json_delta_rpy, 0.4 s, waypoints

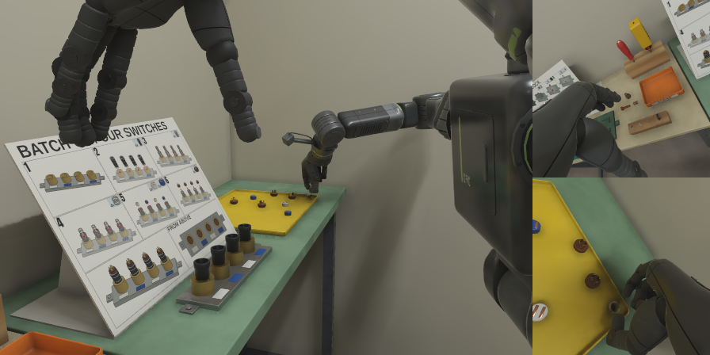R 364 -532 25, 1 0 -100, 31 -95 0, 14, tips 17 27 106, 17 67 107, 6 43 74, -10 40 66, -22 39 59. L 438 369 311, 0 0 -100, -100 0 0, 96, tips 15 12 123, 21 -106 124, 4 -106 125, -13 -107 122, -28 -104 102. Base. Camera 325 672 343, 13 -97 -22, -99 -13 -2

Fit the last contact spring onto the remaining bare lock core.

{"right": {"position": {"x": 0.4, "y": -2.9, "z": -16.5}, "thumb": {"thumb_x": -0.3, "thumb_y": -0.4, "thumb_z": 0.6}, "index": {"index_x": -0.1, "index_y": -0.1, "index_z": -0.1}, "middle": {"middle_x": 0.0, "middle_y": 0.0, "middle_z": -0.4}, "ring": {"ring_x": 0.0, "ring_y": -0.4, "ring_z": -0.3}, "little": {"little_x": 0.3, "little_y": -0.8, "little_z": -0.6}}, "left": {"position": {"x": -0.3, "y": -0.1, "z": 0.1}, "rotation": {"roll": 0.0, "pitch": 0.1, "yaw": 0.0}}, "base": {"forward": 0.2, "left": 0.2, "turn_left": 0.0}}
